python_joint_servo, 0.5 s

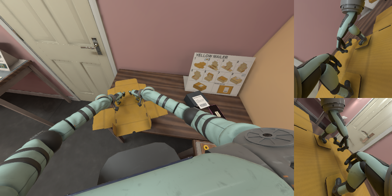R joints 37 17 -41 66 43 -36 11, 558 -33 815, 20 15 -97, 77 58 25, 29, tips 13 11 90, 13 68 91, 5 36 63. L joints 43 26 -57 67 49 -27 17, 559 57 814, 19 -15 -97, -75 61 -24, 29, tips 13 -11 90, 13 -68 91, 5 -37 63. Torso joints 334. Base. Head -14 52. Camera 88 -18 1454, 56 -15 -82, -24 -97 1
right.servo_j([0.639, 0.289, -0.721, 1.157, 0.751, -0.633, 0.188])
right.gripper.move(0.029)
right.move_thumb(0.013, 0.011, 0.090)
right.move_index(0.013, 0.068, 0.091)
right.move_middle(0.005, 0.036, 0.063)
left.servo_j([0.757, 0.461, -1.001, 1.170, 0.856, -0.477, 0.304])
left.gripper.move(0.029)
left.move_thumb(0.013, -0.011, 0.090)
left.move_index(0.013, -0.068, 0.091)
left.move_middle(0.005, -0.037, 0.063)
torso.move(0.334)
base.move(0.000, 0.000, 0.000)
head.move(-0.244, 0.908)

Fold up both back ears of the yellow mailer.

right.servo_j([0.600, 0.465, -0.672, 1.393, 0.878, -0.774, 0.233])
right.move_thumb(0.013, 0.010, 0.090)
right.move_index(0.013, 0.069, 0.091)
right.move_middle(0.005, 0.036, 0.062)
left.servo_j([0.756, 0.659, -0.976, 1.378, 0.975, -0.560, 0.327])
left.move_thumb(0.014, -0.010, 0.090)
left.move_index(0.013, -0.068, 0.092)
left.move_middle(0.005, -0.037, 0.062)
